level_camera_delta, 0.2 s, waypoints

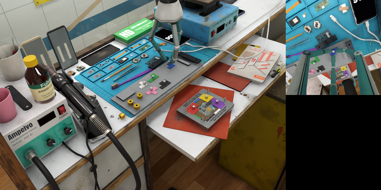R 50 521 788, 0 100 0, 98 0 -18, 20, tips 0 -16 199, 14 9 200, -14 8 200. Base. Camera 1339, -5 65 76, 100 8 0

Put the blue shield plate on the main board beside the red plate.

R499500501500500500499t500500501i500500500m500500500 B500500500
